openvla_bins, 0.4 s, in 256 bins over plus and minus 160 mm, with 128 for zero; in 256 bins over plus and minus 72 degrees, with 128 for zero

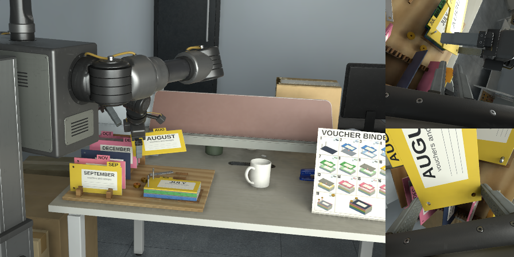R -199 52 1848, -7 69 72, 19 72 -67, 104. L -272 -24 1871, 55 82 -15, 13 -27 -95, 14. Base. Camera 1489, 3 -96 -27

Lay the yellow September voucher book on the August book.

148 144 126 103 142 134 220 104 147 106 145 137 148 32 128 128 128
